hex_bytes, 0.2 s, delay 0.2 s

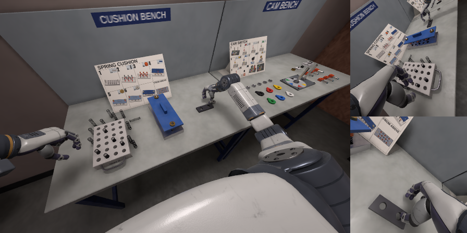R 219 529 610, 0 100 -1, -42 0 91, 42, tips 15 18 125, 24 75 125, 6 76 125, -10 40 67, -21 39 60. L -371 394 175, 0 100 -1, -36 0 -93, 25, tips 15 -27 124, 24 -67 125, 6 -67 126, -10 -40 66, -21 -39 59. Base. Camera 587, 0 76 65, 100 0 0

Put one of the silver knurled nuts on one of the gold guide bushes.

7297FB84F8008008008F6800800800800800800800800800800800800800800800800800800800800800BBB800800800800800800800800800800800800800800800800800800
